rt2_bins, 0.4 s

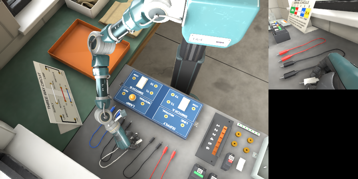R 403 -187 13, -21 61 -76, 94 34 2, 7, tips 17 30 124, 16 61 126, 6 43 74, -10 40 66, -21 39 60. Base. Camera 634 -103 1113, -41 -13 -90, -21 98 -5

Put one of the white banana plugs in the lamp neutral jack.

0 129 128 128 128 128 128 255 129 140 123 130 116 122 128 128 126 128 128 126 128 128 126 128 128 128
